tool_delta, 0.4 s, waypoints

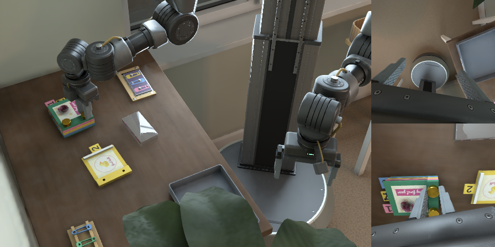R -305 1122 1124, -1 100 0, 69 0 -73, 24. L 267 1002 787, 0 100 0, -98 0 19, 110. Base. Camera 1181, -1 72 69, 100 1 0

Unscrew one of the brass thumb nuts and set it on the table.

R500500503500501437491 L501502500500500500500 B500500500
